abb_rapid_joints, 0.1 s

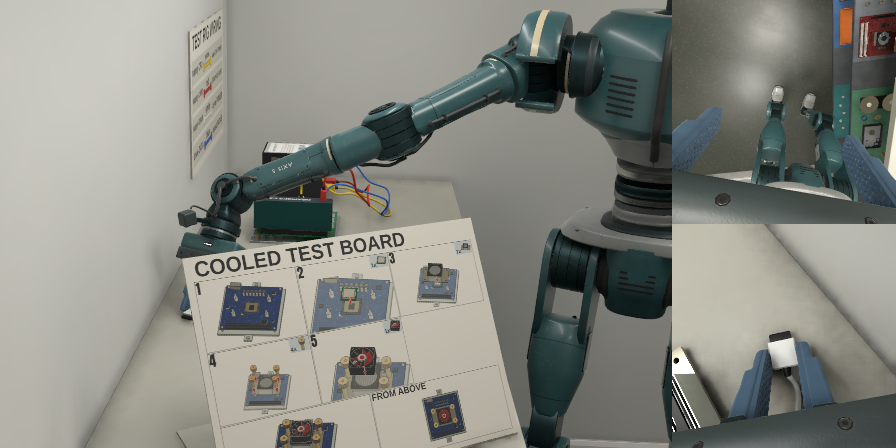R joints 67 34 120 39 128 60 88, 469 -688 16, 56 -5 -82, -8 -100 1, 24. L joints 127 45 -103 120 -61 89 -108, 350 155 352, 0 0 -100, 0 -100 0, 110. Torso joints 493. Base. Camera 1744 65 678, -88 -34 -33, -37 93 3
T_ROB_R: MoveAbsJ [67.3,33.9,120.1,39.0,127.8,59.9,88.3], vmax, fine, tool0;
T_ROB_R: g_MoveTo 23.6;
T_ROB_L: MoveAbsJ [127.1,45.0,-103.4,120.0,-61.1,89.1,-108.2], vmax, fine, tool0;
T_ROB_L: g_MoveTo 110.0;
Set_torso [493.1];
Set_base [0.0,0.0,0.0];

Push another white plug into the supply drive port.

T_ROB_R: MoveAbsJ [67.2,34.0,120.2,38.9,127.9,59.7,88.3], vmax, fine, tool0;
T_ROB_R: g_MoveTo 0.0;
T_ROB_L: MoveAbsJ [127.1,44.9,-103.4,119.9,-61.0,89.1,-108.2], vmax, fine, tool0;
Set_base [-0.1,-0.1,0.0];
